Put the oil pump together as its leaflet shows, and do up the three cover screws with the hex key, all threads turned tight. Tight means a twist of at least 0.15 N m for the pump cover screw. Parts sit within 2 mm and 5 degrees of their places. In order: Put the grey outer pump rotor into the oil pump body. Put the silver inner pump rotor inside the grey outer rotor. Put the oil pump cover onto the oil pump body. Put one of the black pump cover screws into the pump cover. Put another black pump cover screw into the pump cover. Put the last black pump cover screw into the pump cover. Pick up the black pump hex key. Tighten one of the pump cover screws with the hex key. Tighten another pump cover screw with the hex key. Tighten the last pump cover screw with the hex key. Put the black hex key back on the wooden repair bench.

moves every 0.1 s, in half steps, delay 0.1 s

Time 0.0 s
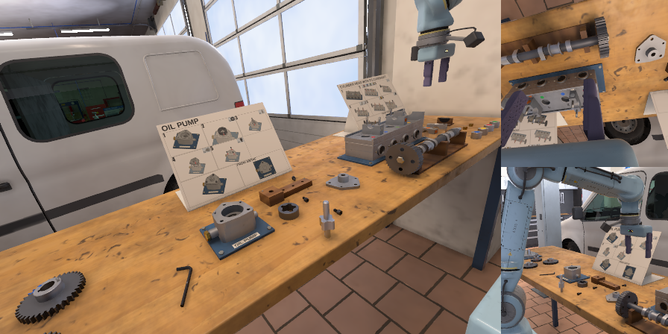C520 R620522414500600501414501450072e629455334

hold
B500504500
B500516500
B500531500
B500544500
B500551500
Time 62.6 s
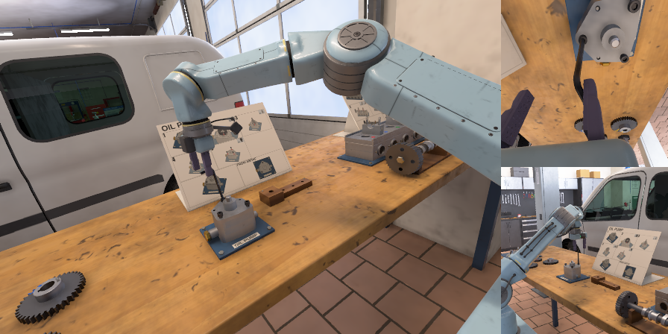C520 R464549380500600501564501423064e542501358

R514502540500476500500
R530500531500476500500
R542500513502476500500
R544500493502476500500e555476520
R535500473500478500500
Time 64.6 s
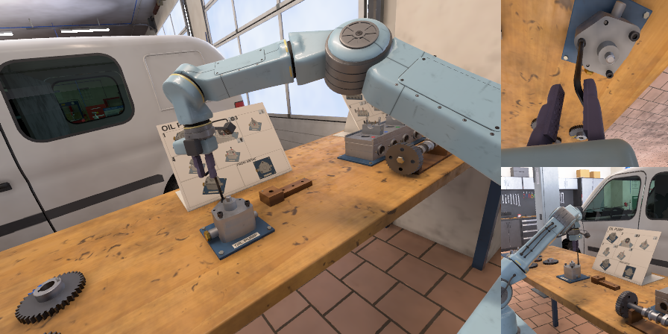C520 R468550378507600502591495458020e543499357

R505508513501496496480
hold
R500500502
hold
hold
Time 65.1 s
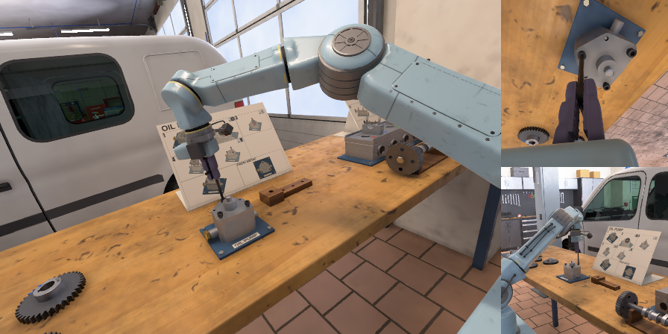C520 R469552380510599503592492461005e543500358

hold
hold
hold
R500500500503534503500
R500500500505566507500e510498508
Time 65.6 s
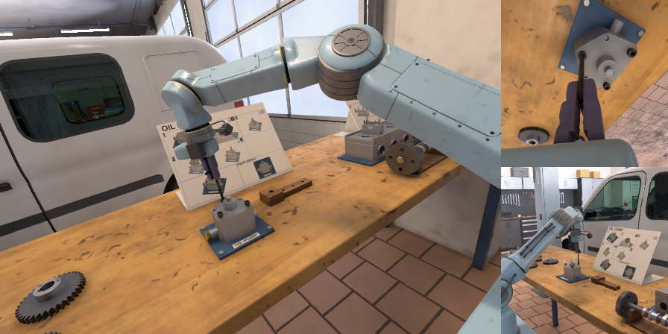C520 R469552380510599503588493452005e543500358

R500500500505576507500
R500500500505578507500
R500500500505576507500
R500500500503574507500e511496506
R500500502501564504500
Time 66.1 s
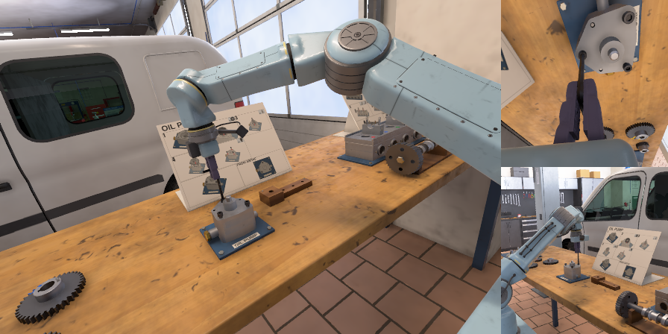C520 R469552380504600502535501406005e546498359

R500500502500552502500
R500500502500544500500
R498500502500544500500
R498500502500544500500
R500500502498540500500
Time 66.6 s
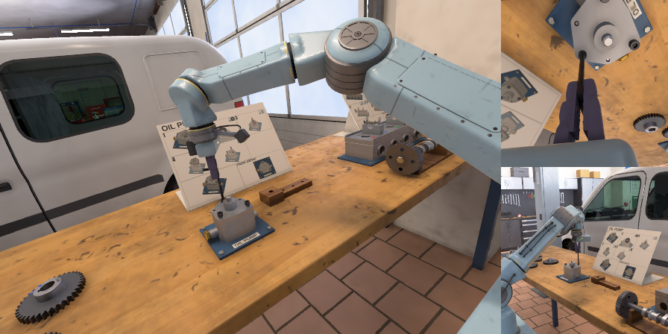C520 R469552381503600501493501400005e546498359

R500500500498526500500
hold
R500500500500504500500
hold
hold
R500500498498482500500e501506506
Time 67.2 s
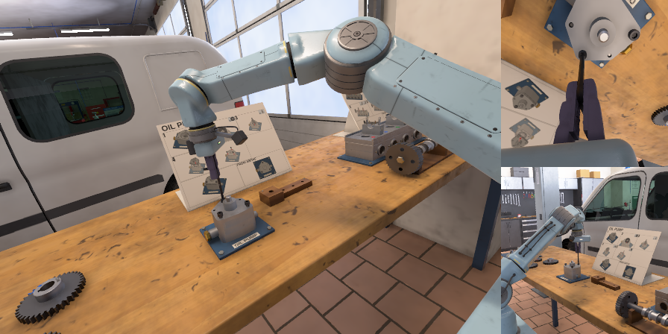C520 R469552381503600501482501402005e546498358

R500498498498464500500
R500484498500472500500
R505470497500492500500
R521464488500520500500
R540468478500544500500
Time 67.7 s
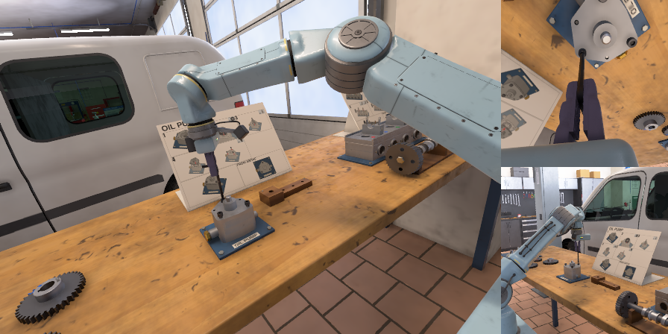C520 R470548380503600501497501400005e547495358

R554478469500558500500e561454501
R556492467500562500500e563456501
R551508472498556500500e556464498
R542514476498544500500e542474497
R525512487498526500500
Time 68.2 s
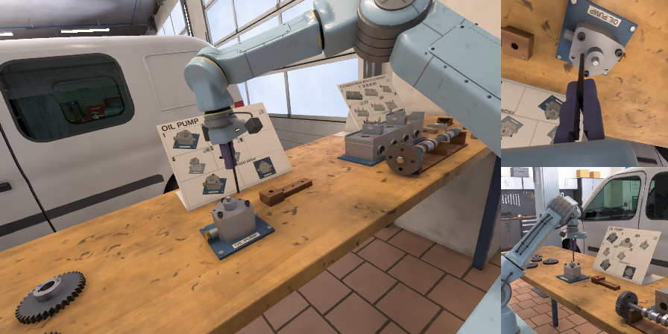C520 R483545372503600499448500414005e562485357

hold
hold
hold
R500506500
R498510500
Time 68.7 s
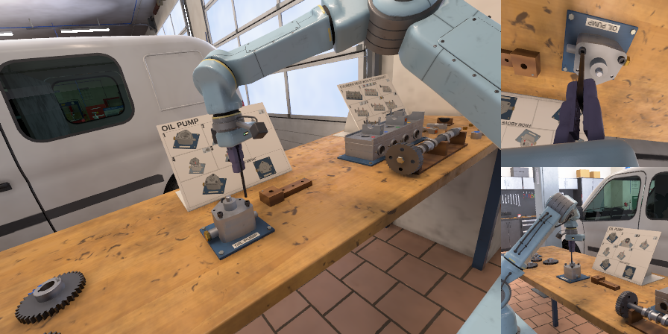C520 R485547371502600498442500418005e563484357

R498512502500500498500
R498512502
R500510500
R500508500
R500506500
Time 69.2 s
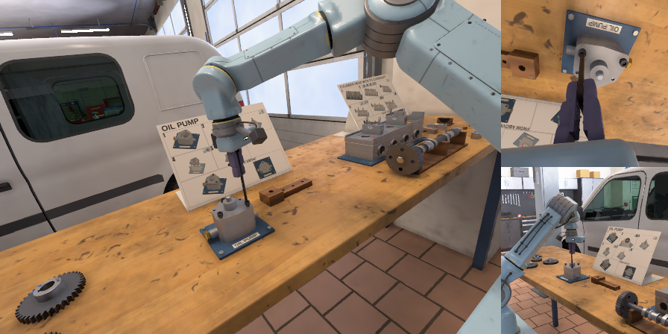C520 R485550371503600498442500418005e562485358

R500506500
hold
hold
hold
R498502500
R498504500500502500520
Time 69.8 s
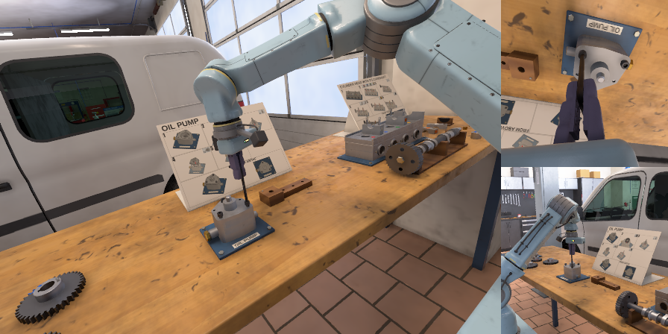C520 R485551371504600498442501418005e562486358

hold
R500500500
hold
R498496502502498502538
R487484505503498505500
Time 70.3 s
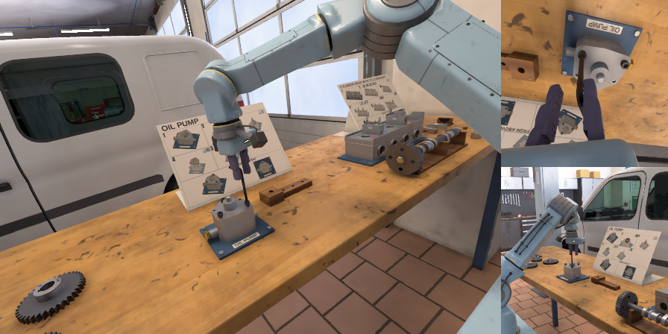C520 R485551371503600499442501418032e562486358

R479472510505500507500
R491478523503498505500
R513492534500494502500
R532502530500492500500
R540502513500492500500e537492508
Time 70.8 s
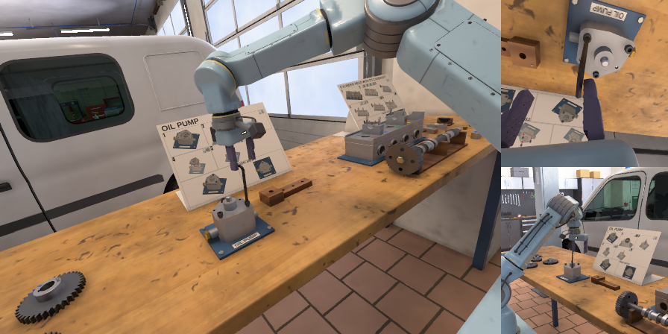C520 R485547377500600501445500416064e564485358

R541500492500492500500e540486503
R537502479500492500500e536480496
R522500464500492500500e521480488
R505500456500492500500e507486487
R484500460500492498500e488496491
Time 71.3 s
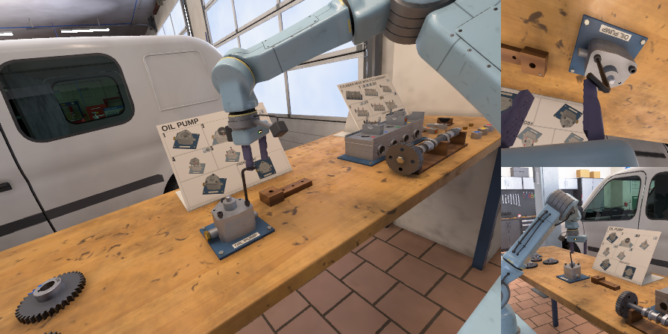C520 R493547371499600501452500412064e571480357

R468502468500492500500
R458502485500492500500
R456502503500492500500
R462502522500492500500
R473502537500492500500
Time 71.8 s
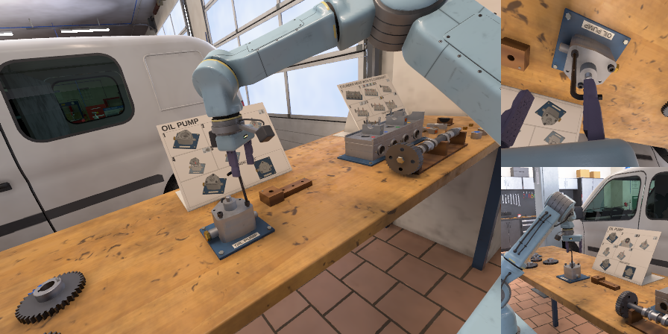C520 R483547369500600501459501409064e562484357

R495500544500492500500
R511502541500492500500
R530502533500492500500
R539502519500492500500
R543500499500492500500e542486505
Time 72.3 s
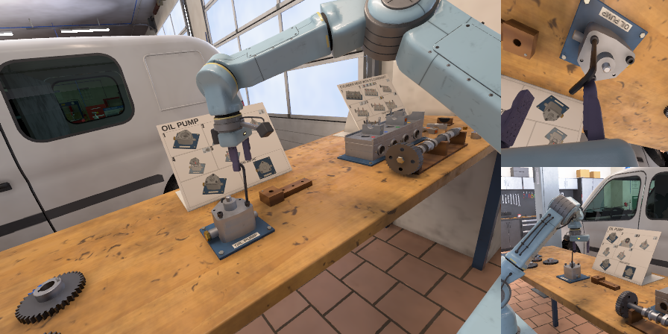C520 R487548378500600500466500406064e565485360

R537500479500492500500e539484500
R526500467500492500500
R509500457500492500500
R489500457500492500500
R473502465500492500500
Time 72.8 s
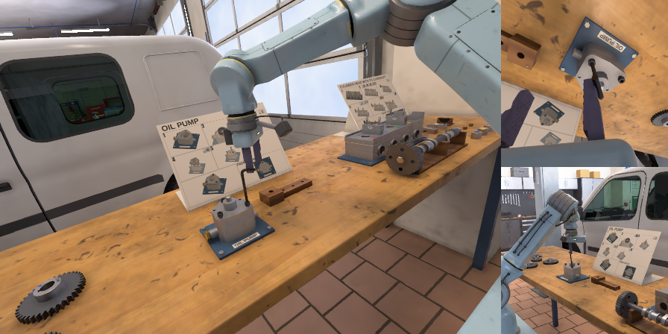C520 R491548369500600501473501404064e570482358

R461502481500492500500
R457502499500492500500
R461502518500492500500
R470502532500492500500
R489500543500492500500
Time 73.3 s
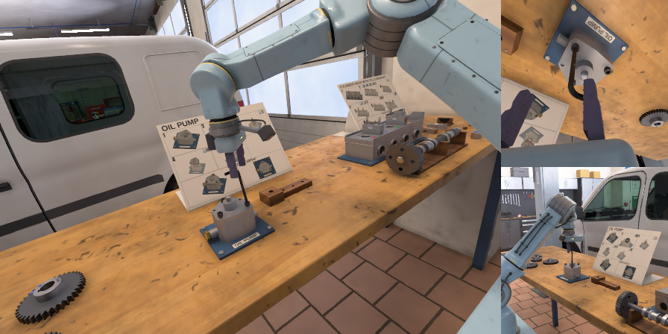C520 R482548371500600501480501402064e561486358

R505500544500492500500e502516517
R525500536500492500500e521506517
R538502523500492500500e534494512
R544502504500492500500
R540502484500492500500
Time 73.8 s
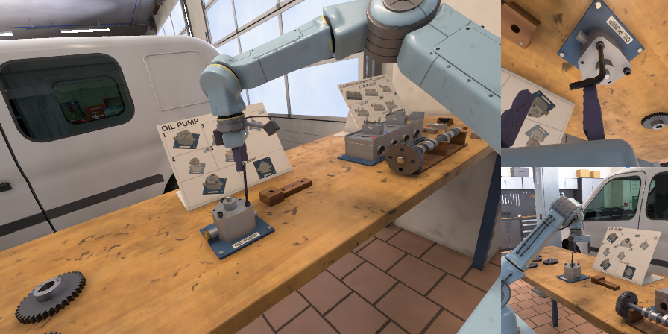C520 R488549378500600500488501401064e567486361

R527500469500494500500
R515498458500492500500
R495500458500492500500
R478502462500492500500
R462502475500492500500
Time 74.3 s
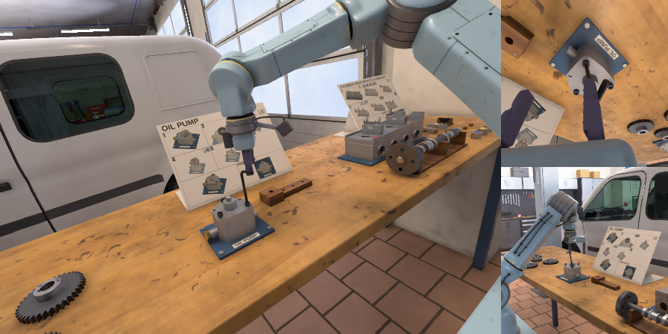C520 R490549368500600501495501400064e569483358

R456502495500492500500
R458502513500492500500
R467502528500492500500e468528514
R483502539500492500500
R502502546500492500500
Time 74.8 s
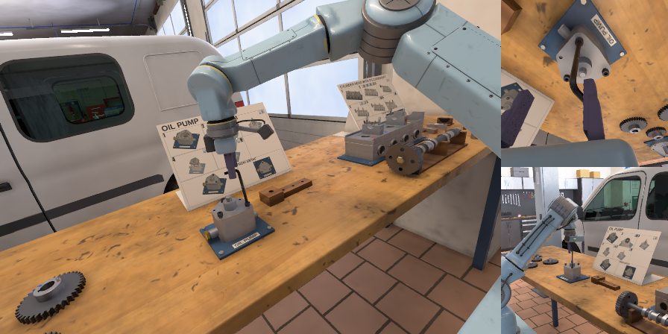C520 R481549372500600501503501400064e561488360

R520500539500492500500
R535500528500492500500
R541500507500492500500
R541500489500492500500
R533502472500492500500
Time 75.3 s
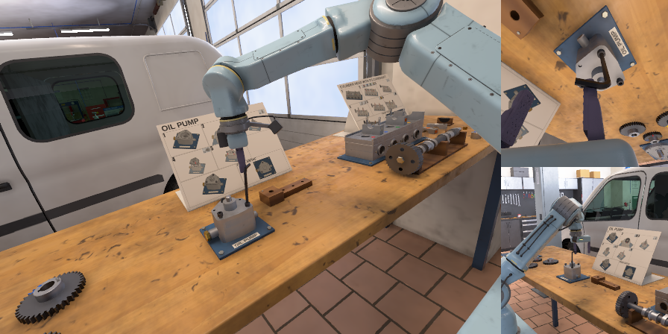C520 R489549377500600501510501401064e568486362

R519500459500492500500
R497500456500492500500e501494494
R480500461500492500466
R467502474
R458502487
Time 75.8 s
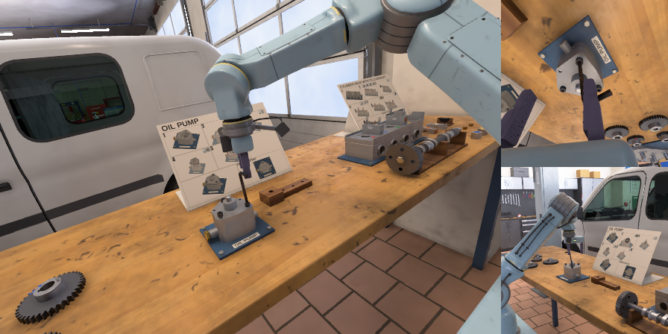C520 R488550367500600501517501401049e567485360

R461502510
R468502524
R482500519
R492500507
R500500502
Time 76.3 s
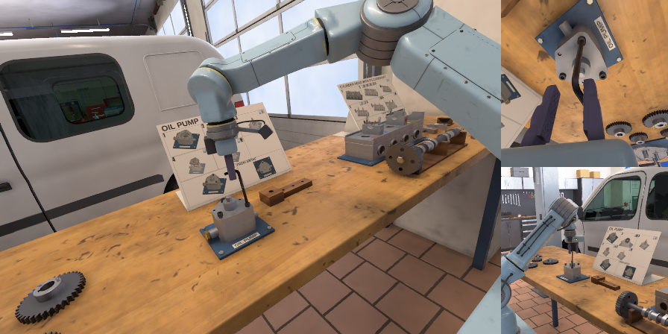C520 R481550370500600501517501401030e561488360

hold
hold
hold
R508504500492488492490
R516508500485478486500
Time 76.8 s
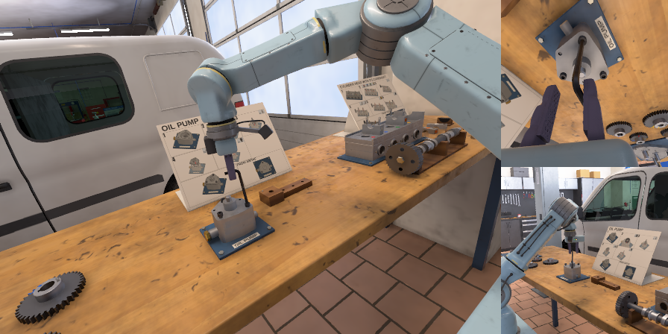C520 R482550370502600499520498402026e560489360

R516510503488482489500
R515508505497494495480
R509504504
R504502501500500500500
hold
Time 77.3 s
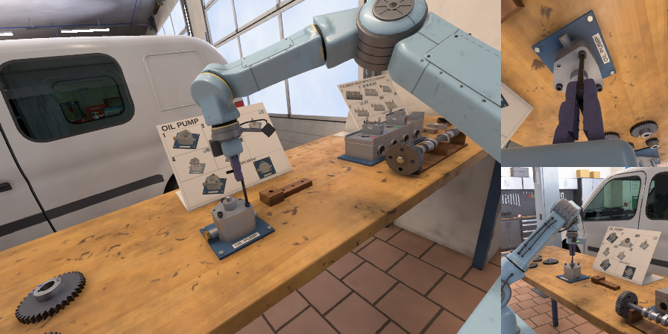C520 R485552371508600494527492404006e560490361

hold
hold
hold
hold
R500502500502532498500e503500503
R500502500506564499500
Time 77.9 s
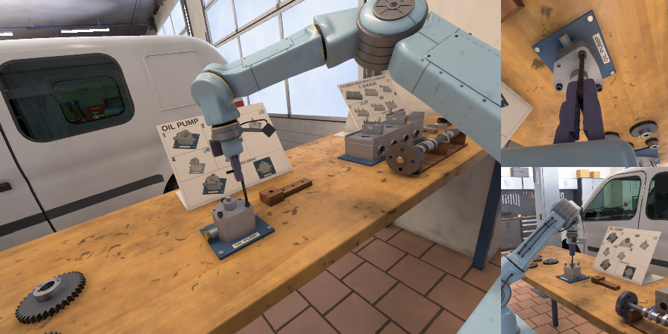C520 R485552371507600494525493403005e561490361

R500500500508576500500
R500500500508576500500
R500500500508576500500e505490489
R500500500508576500500
R500500500504564501500
